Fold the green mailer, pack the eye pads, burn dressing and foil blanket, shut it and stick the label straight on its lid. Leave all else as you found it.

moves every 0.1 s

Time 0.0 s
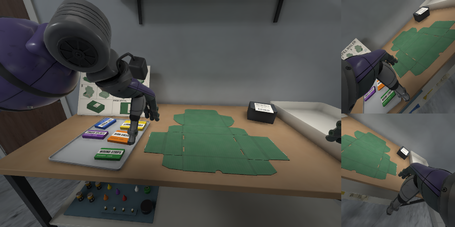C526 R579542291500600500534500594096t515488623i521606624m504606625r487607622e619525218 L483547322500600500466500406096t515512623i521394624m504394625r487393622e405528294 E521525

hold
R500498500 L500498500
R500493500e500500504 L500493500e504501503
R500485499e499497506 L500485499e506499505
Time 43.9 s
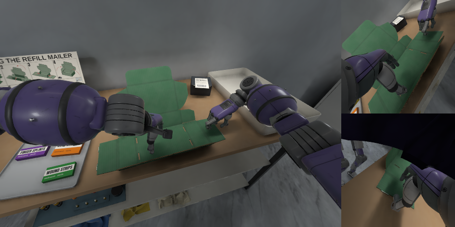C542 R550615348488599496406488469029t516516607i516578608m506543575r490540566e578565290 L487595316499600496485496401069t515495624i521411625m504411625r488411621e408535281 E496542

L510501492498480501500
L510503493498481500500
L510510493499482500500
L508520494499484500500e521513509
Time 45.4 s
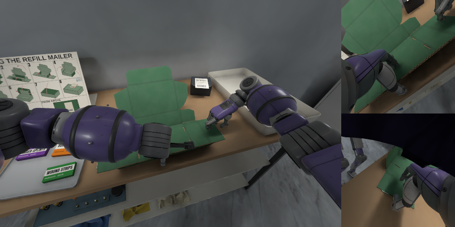C542 R550615348489599496406488469029t516516607i516578608m506543575r490540566e578565290 L491613315501600493517493402069t515495624i521411625m504411625r488411621e421547287 E496542

R499499498
hold
hold
hold
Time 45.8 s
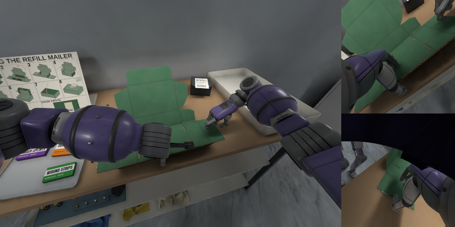C542 R549615348489599496406488469029t516516607i516578608m506543575r490540566e579565289 L491613315501600493517493402069t515495624i521411625m504411625r488411621e421547287 E496542

R501503501500501500500 L500503502
R502505501 L501507503
R503506501500501500500 L501509504500501499500
R503506501500501500500 L501508504499502499500
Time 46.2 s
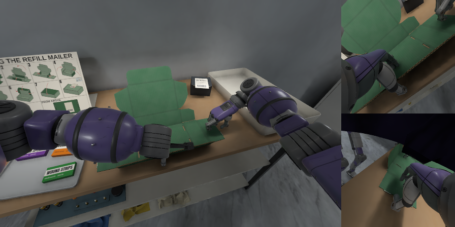C542 R550617348489599496405488470029t516516607i516578608m506543575r490540566e579565289 L492615317501600494516494402068t515495624i521412625m504413625r488411621e422548287 E496542

L498505504494506499500
L496504504487510499500
L494504505483513499500m500498501
L494505505482513500500t499499501i502497501m500497501
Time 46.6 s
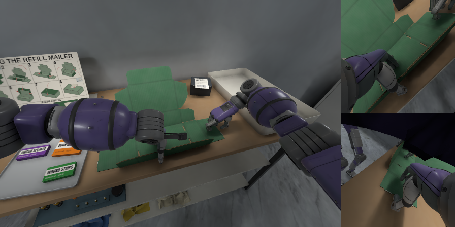C542 R551618349488599496405488471029t516516607i516578608m506543575r490540566e578565290 L490614319501598479502479402066t515496624i520415625m504414625r488411621e419546286 E496542

L494506505482513501500i502496501
L495508503483513501500i502494501m500495501e504495503
L496509501487509501500i502493500
Li501491500m500494501
